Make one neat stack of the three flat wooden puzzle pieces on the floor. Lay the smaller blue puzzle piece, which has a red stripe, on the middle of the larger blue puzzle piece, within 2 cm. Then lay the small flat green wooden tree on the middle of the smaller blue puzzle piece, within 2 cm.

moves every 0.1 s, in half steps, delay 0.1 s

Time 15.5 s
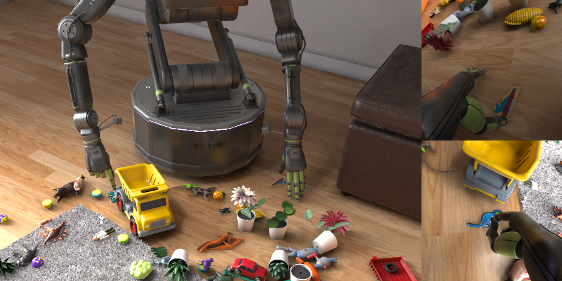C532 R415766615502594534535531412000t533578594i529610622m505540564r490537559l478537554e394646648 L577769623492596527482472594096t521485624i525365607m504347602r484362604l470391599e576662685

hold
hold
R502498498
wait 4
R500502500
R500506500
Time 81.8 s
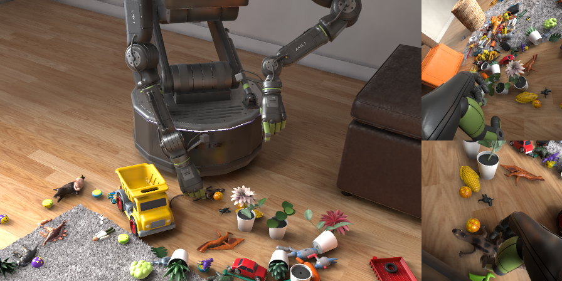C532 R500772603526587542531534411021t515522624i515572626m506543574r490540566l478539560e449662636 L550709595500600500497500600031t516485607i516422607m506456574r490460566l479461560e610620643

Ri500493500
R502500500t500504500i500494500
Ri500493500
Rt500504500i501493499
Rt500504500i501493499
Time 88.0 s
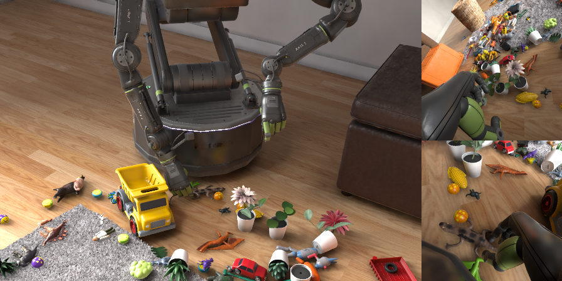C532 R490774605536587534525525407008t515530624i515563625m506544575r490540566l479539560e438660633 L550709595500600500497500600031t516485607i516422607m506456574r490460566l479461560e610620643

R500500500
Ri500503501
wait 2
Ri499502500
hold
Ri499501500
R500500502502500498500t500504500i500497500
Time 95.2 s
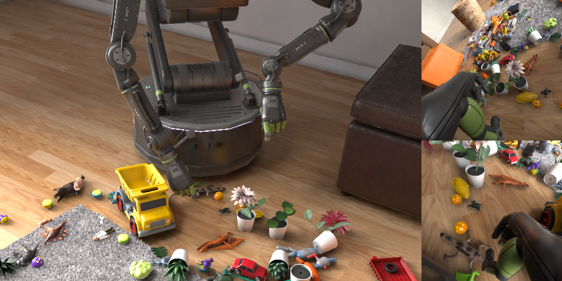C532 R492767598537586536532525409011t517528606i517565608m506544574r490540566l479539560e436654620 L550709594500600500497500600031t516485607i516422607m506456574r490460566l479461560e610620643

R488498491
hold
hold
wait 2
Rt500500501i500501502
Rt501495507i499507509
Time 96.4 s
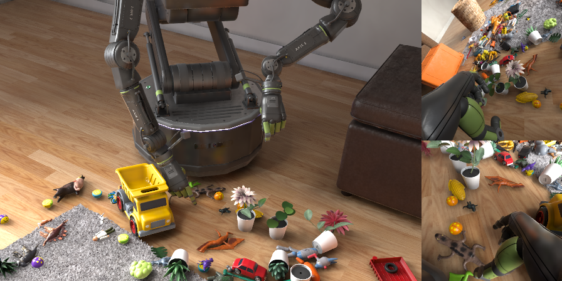C532 R490767596538586536532524408067t518492624i515603625m506544574r490540566l479539560e436653618 L550709594500600500497500600031t516485607i516422607m506456574r490460566l479461560e610620643

hold
hold
hold
hold
Re496504507
Re493508515
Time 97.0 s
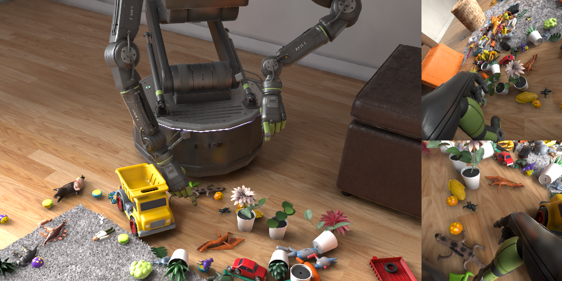C532 R490767596538586536532524408071t515488623i515604624m506544574r490540566l479539560e436653618 L550709594500600500497500600031t516485607i516422607m506456574r490460566l479461560e610620643

Re491508514
hold
R500500498e495506511
Re495508515
hold
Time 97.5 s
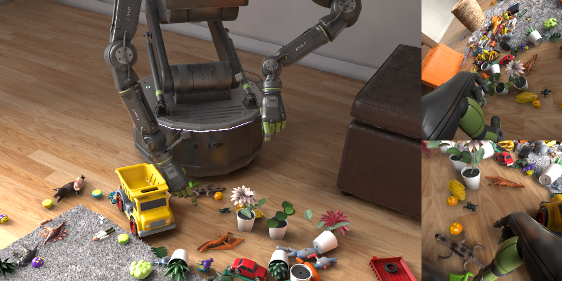C532 R490767596538585536532524408071t515488623i515604624m506544574r490540566l479539560e434655622 L550709595500600500497500600031t516485607i516422607m506456574r490460566l479461560e610620643

hold
hold
Re495506511
Rt500510501i500489501
R498502502t500512501i500488501
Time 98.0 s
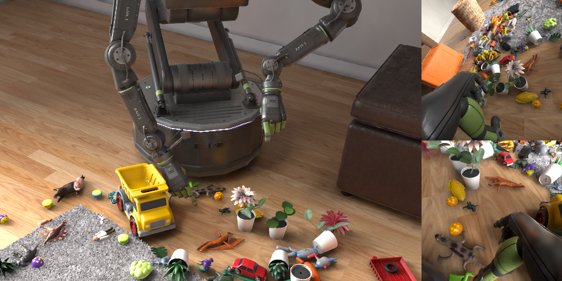C532 R490767596538585536532524409067t515490624i515601625m506544574r490540566l479539560e433656623 L550709595500600500497500600031t516485607i516422607m506456574r490460566l479461560e610620643

R497502503t500515501i500487500
R497502503t500513500i500489500
R497502505t500513500i500488500
R497504505t500512500i500488500
R497504505t500511500i500488500
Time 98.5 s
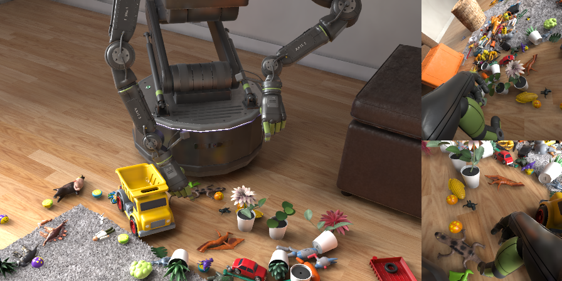C532 R489768598538585536532524408034t515512624i515579625m506544574r490540566l479539560e433656625 L550709594500600500497500600031t516485607i516422607m506456574r490460566l479461560e610620643

R499502504t500510500i500488500
R499502504t500509500i500488500
R499502506t500509500i500494500
R499502506t500509500i500495500
R497502503t501508498i501489497m500500499r500500499l500500499
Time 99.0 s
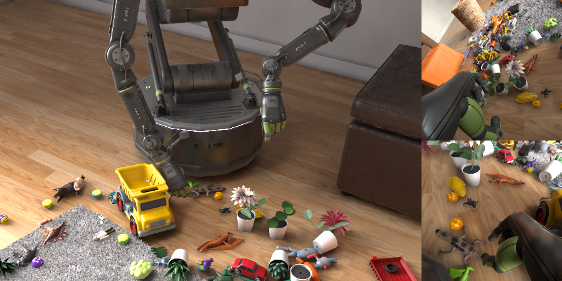C532 R488768599538585536532524409013t515527625i515565626m506544574r490540566l479539560e433657626 L550709594500600500497500600031t516485607i516422607m506456574r490460566l479461560e610620643

R497502503t500502500i500498500m500499500r500500501l500501500
R497502505t501509498i502491498m500500499r500500499l500500499
R497502505500498502500t502521493i503481492m500500497r500500497l500500498
R497502503t500499501i499504501m500500501r500501500l500500501
R499502504500500500500r500500501l500500501
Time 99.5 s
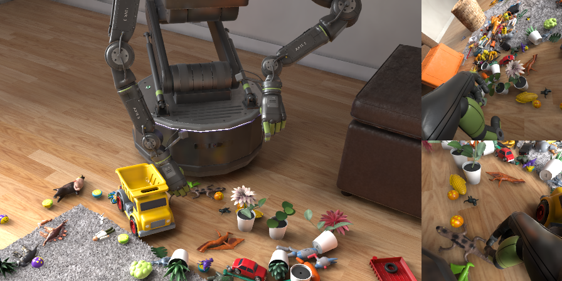C532 R487769600537586536533524409000t516539622i517552622m507544572r490540564l479539558e432657627 L550709595500600500497500600031t516485607i516422607m506456574r490460566l479461560e610620643

R500502502
hold
hold
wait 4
R500500502
R498500508
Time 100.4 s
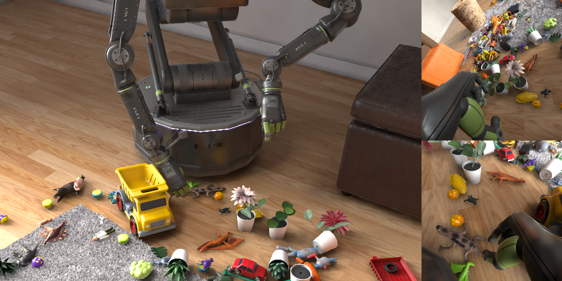C532 R487769601537586536533524409007t515531625i515562626m507544575r490540566l478539559e432658627 L550709595500600500497500600031t516485607i516422607m506456574r490460566l479461560e610620643

R498500510500502500500
R498502510
R496502509500500502500
R497502512
R498504510
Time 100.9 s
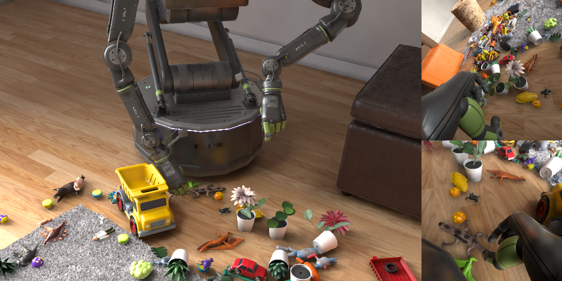C532 R487770604537586536532524408007t515531625i515562626m507544575r490540566l478539559e430658630 L550709595500600500497500600031t516485607i516422607m506456574r490460566l479461560e610620643

R498504508
R498506508
R498508508
R499508504
R500508500
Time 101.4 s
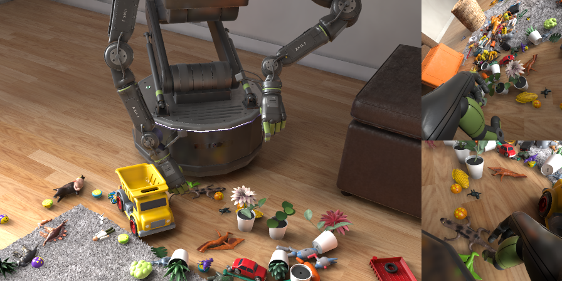C532 R486772606537586536532524408007t515531625i515562626m507544575r490540566l478539559e432659632 L550709595500600500497500600031t516485607i516422607m506456574r490460566l479461560e610620643

R502508500
R500508500
R500506500
R500506500
hold
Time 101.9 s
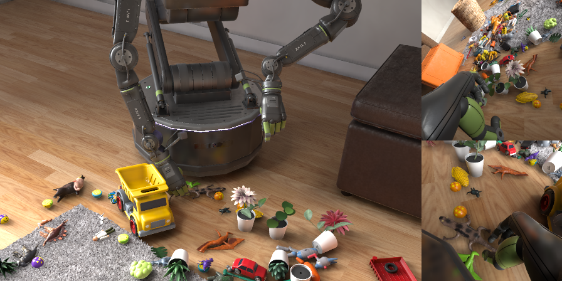C532 R486774605537586536532524408007t515531625i515562625m507544575r490540566l478539559e436660632 L550709595500600500497500600031t516485607i516422607m506456574r490460566l479461560e610620643

R500500500
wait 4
Ri500502500
Rt500502500i500499500
Rt500506500i501496500
R500502500
Rt500506500i501495500
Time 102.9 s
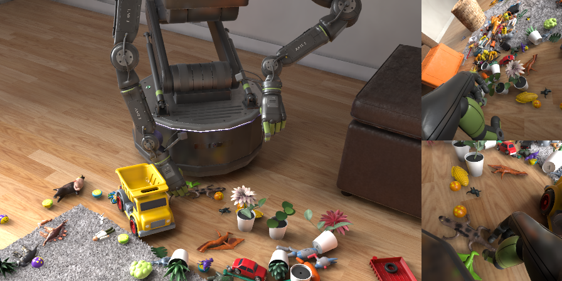C532 R486774606537586536532524408002t515535625i516560626m507543575r490540566l478539559e436660632 L550709595500600500497500600031t516485607i516422607m506456574r490460566l479461560e610620643

R500502500t500505500i500495500
Rt500502500i500497500
Rt500508497i500493497m500500498r500500499
Ri501494497m500500497r500500498l501500498
Rt500511497i501492498m500500497r500500497
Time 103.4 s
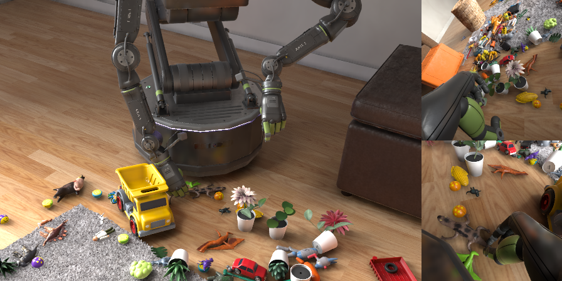C532 R486774605537586535532524408000t515538625i516556625m507544574r490540565l478539559e437660632 L550709595500600500497500600031t516485607i516422607m506456574r490460566l479461560e610620643

R502500500m500500497l500500498
Rm500500497r500501498l500500498
Rt501508497m500500497r500501498l500501498
Rr500501498
hold
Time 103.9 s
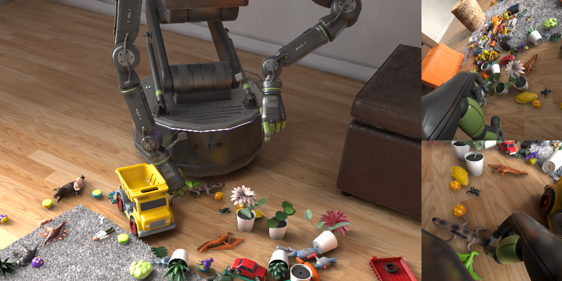C532 R486774605537586535532524408000t515540624i516555626m507544568r490541561l479540555e436660632 L550709595500600500497500600031t516485607i516422607m506456574r490460566l479461560e610620643

hold
R502502498500498500500i501492497m500500501
R501502494500496498500r500500501
R502502490500494500500t500508498
R503500486497492503500i501494498
R500500482495490505500
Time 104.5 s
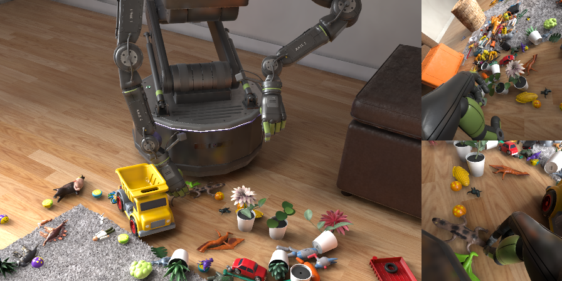C532 R487774604536586537535524410000t516539625i516553625m507544569r490541562l479540555e439659630 L550709595500600500497500600031t516485607i516422607m506456574r490460566l479461560e610620643

R499500479493490505500
R499500479493490505500
R498502481493490505500
R496502481492490506500
R496500483492490506500t499509497i501497499l500500501
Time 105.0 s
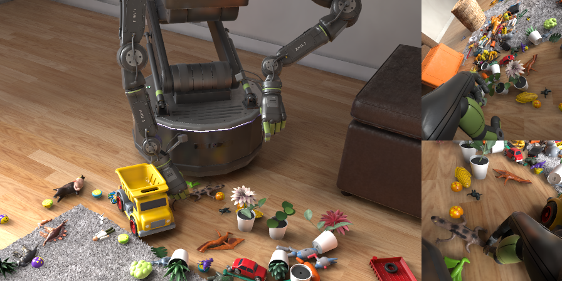C532 R487774599529589534543520412000t517539625i517552625m507544569r490541562l479540555e443659627 L550709595500600500497500600031t516485607i516422607m506456574r490460566l479461560e610620643

R495502485493492505500
R496502489495494503500i500496498
R495502495497496503500
R497502497t499508497i501495498
Rt499509497i501494498r500500499l501500499
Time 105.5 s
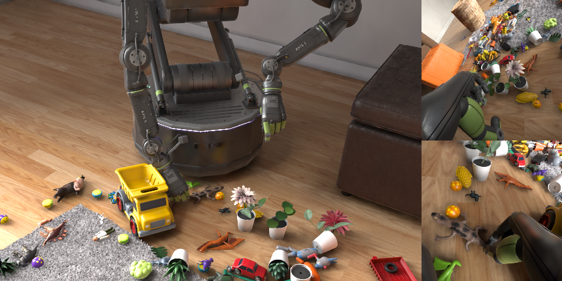C532 R486774596525591532548517414000t517541624i517551624m507544569r490541562l478540556e444658626 L550709595500600500497500600031t516485607i516422607m506456574r490460566l479461560e610620643

Rt499510497i501494498m500500499
R496502499t499511496i501492497
R493502496499496504500t499513495i501491497m500500498r500500499l500500499
R489502493497490505500t500514495i502490496r500500498
R490500490494488509500t499515494i502489495l500500499
R490500488492486510500t499516494i502488495m500500499r499501498l500500499
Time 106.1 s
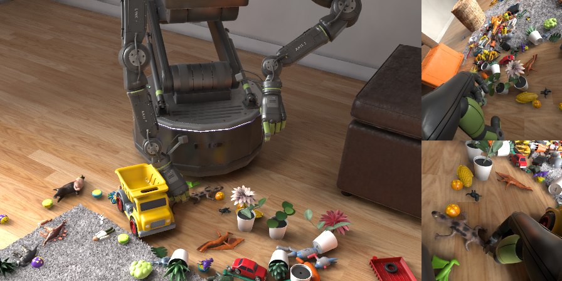C532 R485773595521593531551517416000t517541624i517551624m507544567r490541560l479540555e444658625 L550709595500600500497500600031t516485607i516422607m506456574r490460566l479461560e610620643

R493500486490486510500t500517493i502487494m500501498l500501499
R495500485490484510500t500518493i503486494l500501499
R496500483487484511500t500519492i503485493r500501499
R496500481485484511500t500520491i502484492m500500499l501500499
R496500483486484509500t500520491i500483491m500500499r500501498
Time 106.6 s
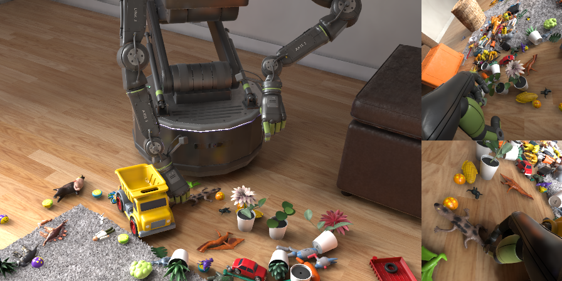C532 R484773591508597524561514422000t517542624i520551625m507545565r490542558l478541553e443657623 L550709595500600500497500600031t516485607i516422607m506456574r490460566l479461560e610620643

R496502483488486508500t500521491i501481491m500500498l500500499
R497502487490490506500l500500499
R498500489493492505500t501521490
R495502495495496503500r500500499
Rl500501499
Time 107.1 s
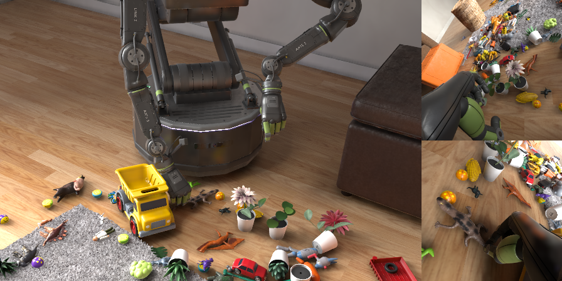C532 R483773588501599516568511428000t517542624i517551625m507545563r490543557l478541552e444657624 L550709595500600500497500600031t516485607i516422607m506456574r490460566l479461560e610620643

R498502498500500502500
hold
hold
R496498499t501521491i503482491
R496494499t500513494i502489494m500500502r500499502l500499501
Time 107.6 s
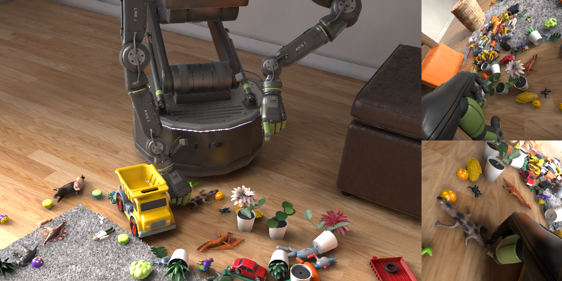C532 R483773588500599515568511428000t517542624i517551625m507545563r490543556l478542551e444657623 L550709595500600500497500600031t516485607i516422607m506456574r490460566l479461560e610620643

R498494498t499498499i499503499m500497504r500499503l501498505
R502494498500502498500t499487501i498513501m500499509r500498508l501497506
R502494500498508498500t499486501i498513501r500499505l501498506
R500494500499510496500m499501505
R500494500499510496500r500500502
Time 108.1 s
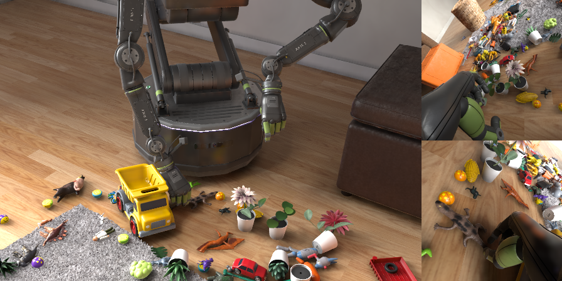C532 R483772588502599515566509425008t515530624i515564625m507543572r490541563l479539558e439657624 L550709594500600500497500600031t516485607i516422607m506456574r490460566l479461560e610620643

R500494498499510496500m500500502r500500502l500500502
R502496500501510496500m500500501r500500502
R502496500501512496500r500500502
R502498502499514496500
R500498500499516496500
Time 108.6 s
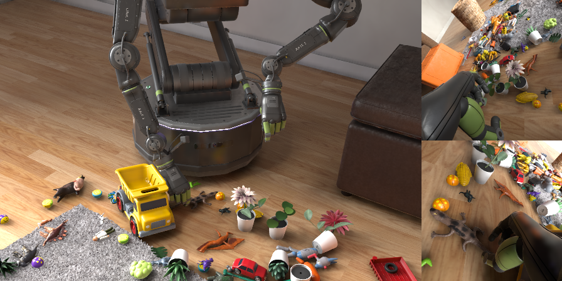C532 R484770588508599514558507419012t515528624i515565625m506544574r490541566l478539560e436659629 L550709594500600500497500600031t516485607i516422607m506456574r490460566l479461560e610620643

R502498502499518494500
R502498502497518493500
R502500502497518493500
R502500502499518494500
R502500502499518494500
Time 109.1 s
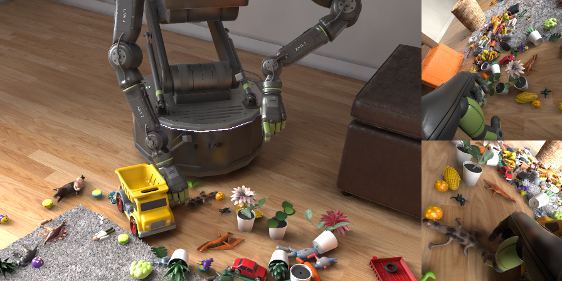C532 R484770588516598511544502410012t515528624i515565625m506544574r490541566l478539560e436662638 L550709595500600500497500600031t516485607i516422607m506456574r490460566l479461560e610620643

R502500500499518494500
R502500502499516494500
R502500502499512496500
R500500500498508498500
hold
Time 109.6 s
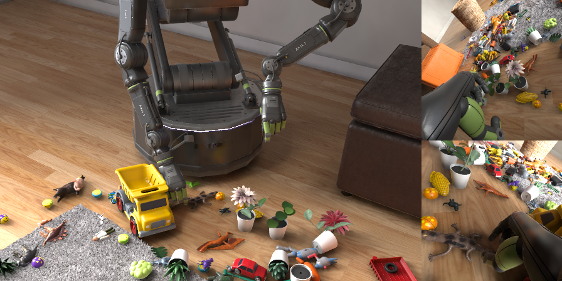C532 R485770589523597507531500405012t515528624i515565625m506544574r490541566l478539560e440664645 L550709595500600500497500600031t516485607i516422607m506456574r490460566l479461560e610620643

R500500500
hold
hold
hold
hold
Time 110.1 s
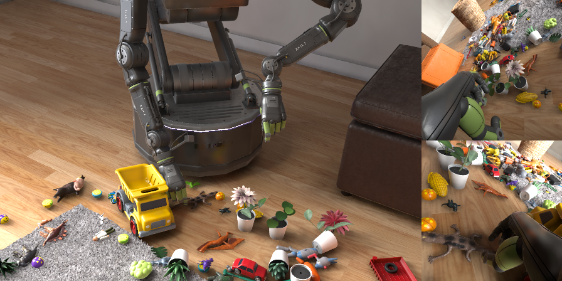C532 R485770589523597507530500405012t515528624i515565625m506544574r490541566l478539560e440664645 L550709595500600500497500600031t516485607i516422607m506456574r490460566l479461560e610620643

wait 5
R502500502502500498500
R503504505502504498500
R505506505502506498500
R507508506502504498500e510498492
R503510503502502498500e508496483
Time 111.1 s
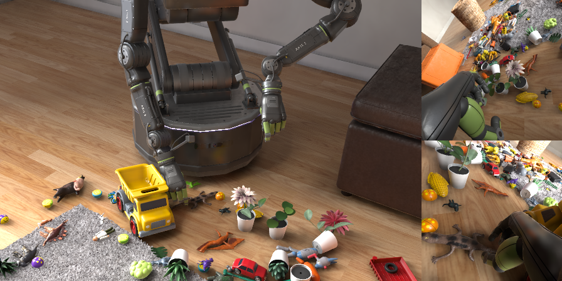C532 R486771590525597508527501404012t515528624i515565625m506544574r490541566l478539560e442664645 L550709595500600500497500600031t516485607i516422607m506456574r490460566l479461560e610620643

R502512500e509496479
R500510500e510496482
R500508500
R500508502
R500506500
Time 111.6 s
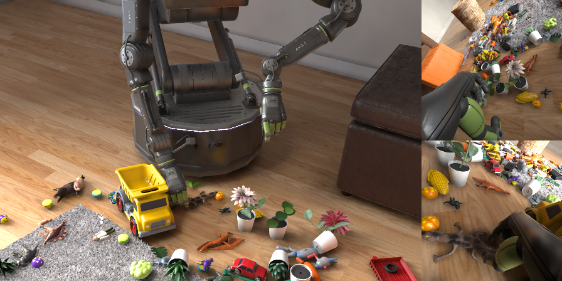C532 R486774590525597508527501404012t515528624i515565625m506544574r490541566l478539560e445663640 L550709594500600500497500600031t516485607i516422607m506456574r490460566l479461560e610620643

R500504500
R500504498
hold
R500500502
hold
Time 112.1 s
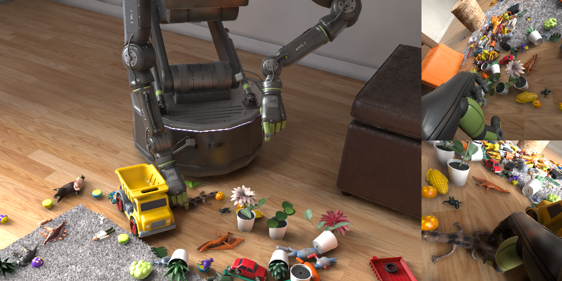C532 R486774590525597508527501404013t515527624i515565625m506544574r490541566l478539560e446663638 L550709595500600500497500600031t516485607i516422607m506456574r490460566l479461560e610620643

hold
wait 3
Rt499505500i500497500
Rt500505500
Rt500505500i500496500
R500502500t500505500i500496501
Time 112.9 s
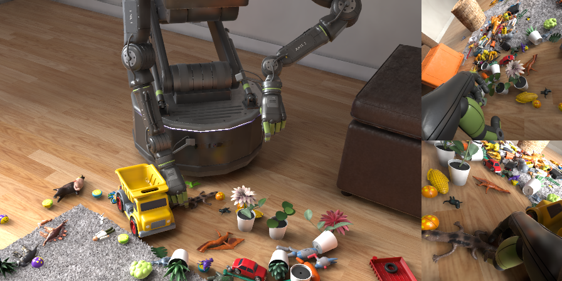C532 R486774590525597508527501404007t515531625i515563625m506544574r490541566l478539560e446663639 L550709595500600500497500600031t516485607i516422607m506456574r490460566l479461560e610620643

Rt500505500
Rt500506500i501495500
Rt500507499i501493499
Rt499504500
Rt501512496i502489496m500500499r500500499l501500499
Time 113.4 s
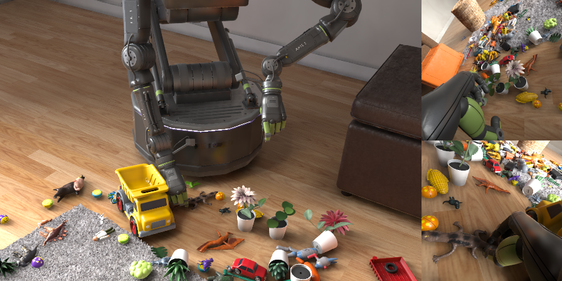C532 R486774590525597508527501404001t515535625i516558626m506544574r490541566l478539560e446663638 L550709595500600500497500600031t516485607i516422607m506456574r490460566l479461560e610620643

Rt502523490i504479490m500500497r500500497l501500497
Rt504532484i506471484
Rm500500497r500500497l501500497
Ri506472486m500500497r500500497l501500497
Rt502517492i504483492m500500497
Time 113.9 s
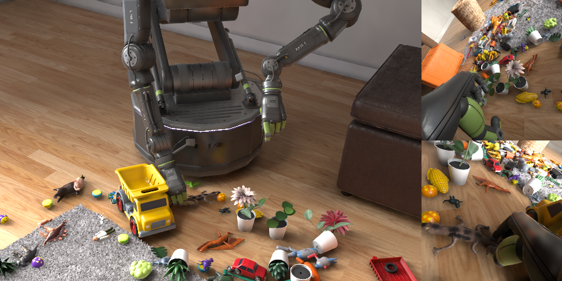C532 R486775590525597508527501404000t516543622i517551623m506544570r490541562l479539556e446663638 L550709595500600500497500600031t516485607i516422607m506456574r490460566l479461560e610620643

Rt502515494i503485493m500500497r500500497l500500498
Rt501512495i502487494m500500497l500500498
Rt502515494i503484493m500500497r500501497l500501498
Rm500500497l500501498
Rt502514495i503486494m500500497r500501498
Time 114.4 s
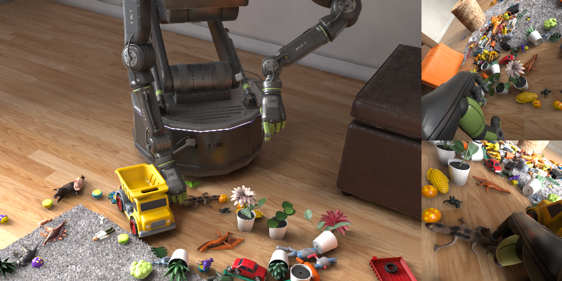C532 R486775590525597508527501404000t515542623i517551624m506544565r490541558l479540553e446663638 L550709594500600500497500600031t516485607i516422607m506456574r490460566l479461560e610620643

Rt501509497i501491496l500501499
Rt501511496i500489495m500501498r499501499l500501499
Rt501514494i500486493l500501499
Rt501510496i501490496r500501499l500501499
Rr500501499
Rt500501501i499500501m500499512r500498510l501498509
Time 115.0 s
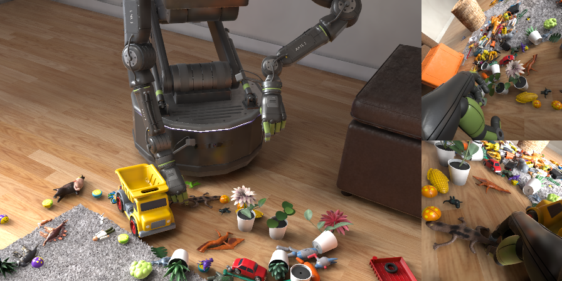C532 R486775590525597508527501404000t515542623i517552624m506545562r490543556l478542551e446663638 L550709595500600500497500600031t516485607i516422607m506456574r490460566l479461560e610620643

hold
Ri500498501
Rt502512496i502487495m500500501r500500501l500500501
R502502502t504528487i506471485m500500497r500500497l500500497e500496490
Rt506541474i509460472e499496485
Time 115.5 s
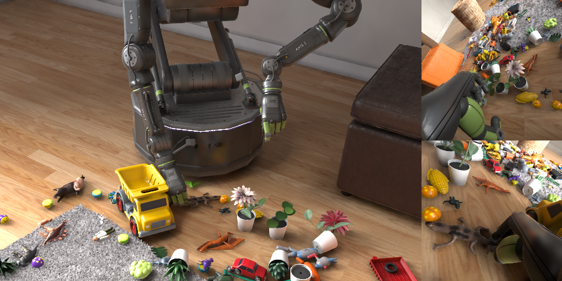C532 R486774590525597508527501404000t514542624i517551625m506544573r490540565l479539559e446662637 L550709595500600500497500600031t516485607i516422607m506456574r490460566l479461560e610620643

Rt507541474i509461472m500500497r500500497
Rm500500497r500500497l501501498
Rm500500497l501501498e497496487
Rt512529483i506472482m500500497r500500497l501501498
R498500500t513517492i503485492m500500497l500500498e497496487
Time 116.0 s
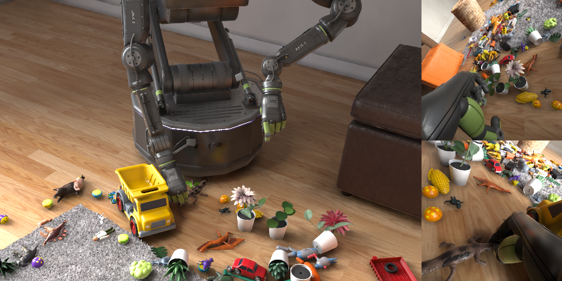C532 R486775590524597508527501404000t506553618i519541621m506545568r490540560l479540555e446661635 L550709595500600500497500600031t516485607i516422607m506456574r490460566l479461560e610620643

Rt510510497i502491496m500500498e499496487
Rt503504499i501495498m500499500r500500501l500500501
R500498498t500500499i501498498m500500502
Rt500499499i500500498
Rt501497499i500503499m500500501
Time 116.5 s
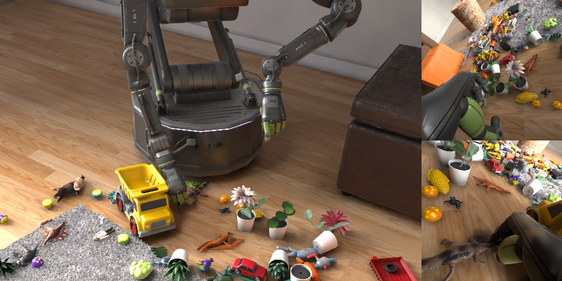C532 R486774590525597508527501404000t505550619i519543621m506545569r490540560l479540555e445661633 L550709594500600500497500600031t516485607i516422607m506456574r490460566l479461560e610620643

Rt505482504i497519503m500500502r500500502l500500502
Rt509476505i497525504m500499504r500501503
Rt508483504i497518503m500499505r500501503
R500500502t504492502r500500502l500500502
R501494504502500500500i499501501r500500502
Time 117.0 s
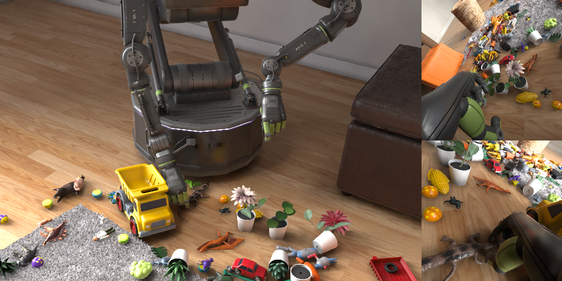C532 R486774590525597508527501404013t514528624i515567625m506544574r490541564l478540557e445661633 L550709595500600500497500600031t516485607i516422607m506456574r490460566l479461560e610620643

R500484500t501499501
R499480494500500502500r500500502l500499501
R499482494497498505500
R503486495496496509500
R503490497499496512500l501500501
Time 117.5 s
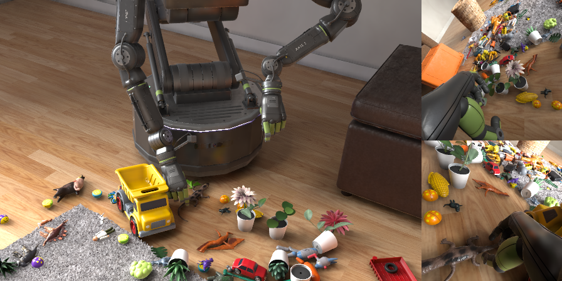C532 R486770590521598507527501404014t514526625i515567625m506544574r490541566l478539559e437662638 L550709595500600500497500600031t516485607i516422607m506456574r490460566l479461560e610620643

R503494497501496513500
R500498498501496513500
R500498498499496512500
R500496498499498512500
R500498500
